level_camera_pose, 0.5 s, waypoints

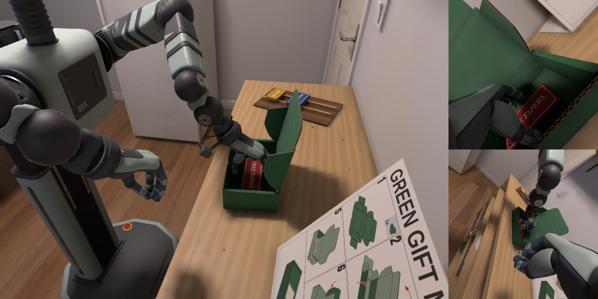R -150 369 368, 8 100 -3, 73 -4 69, 0, tips 11 36 103, 18 42 105, 4 43 105, -11 42 102. L 53 496 550, 3 100 0, -99 3 14, 65, tips 13 2 104, 17 -76 105, 3 -76 106, -10 -76 102. Base. Camera 1399, -2 60 80, 100 4 0
R462592342508600497573496569000t500500500i500500500m500500500r500500500 L513624388503600500401503514065t500500500i500500500m500500500r500500500 B500500500

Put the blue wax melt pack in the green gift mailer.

Rt500502499i500498499m500499499 L506608391504600500401504514060t499495501r500499500
